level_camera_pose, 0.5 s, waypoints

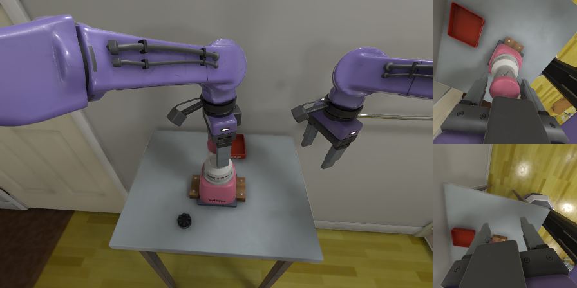R 249 396 348, 0 100 0, 36 0 -93, 66. L 4 383 344, 0 100 0, 26 0 -97, 70. Base. Camera 565, 0 73 69, 100 0 0
R562599337500600500536500407066 L501596336500600500526500403070 B500500500

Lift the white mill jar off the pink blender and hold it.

L501596336500600500527500404042
